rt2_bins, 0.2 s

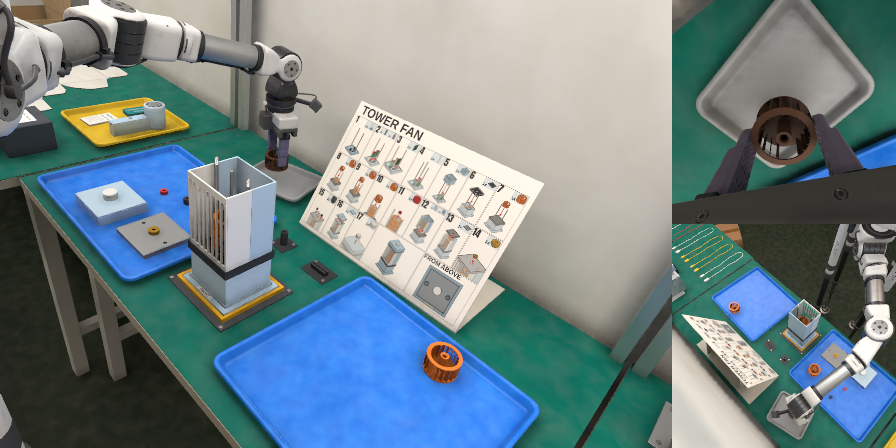R 894 76 79, 0 0 -100, -51 -86 -1, 56. Base. Camera 36 -550 607, 74 38 -56, 52 -84 13

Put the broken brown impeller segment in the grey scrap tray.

0 128 128 109 128 128 128 135 128 128 128
